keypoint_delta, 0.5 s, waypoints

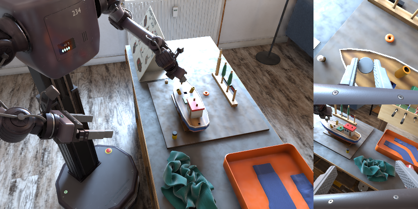R -171 543 479, 74 52 44, 63 -28 -72, 110. L 117 806 1028, 43 81 39, 67 0 -74, 28. Base. Camera 945, -1 69 72, 100 1 0

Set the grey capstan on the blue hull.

R500500500501500500501500500 L501504499480500522518500479 B500500500
